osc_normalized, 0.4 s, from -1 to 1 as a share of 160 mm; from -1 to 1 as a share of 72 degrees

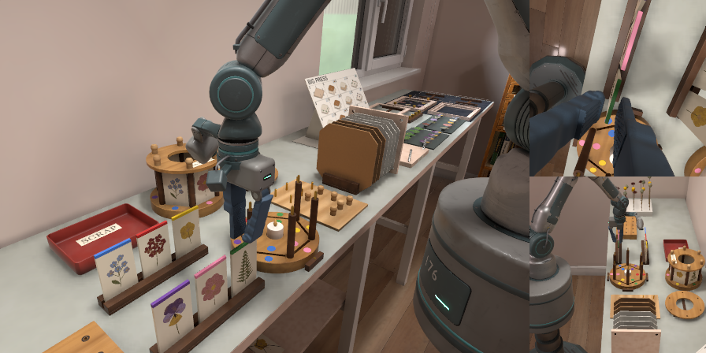R 536 -30 145, -1 -1 -100, 73 -69 0, 18. Base. Camera 530 488 496, -6 -90 -43, -100 6 2

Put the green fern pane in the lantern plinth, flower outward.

[-0.005, 0.001, -0.045, 0.000, 0.000, 0.000, 0.61, 0.000, 0.000, 0.000]
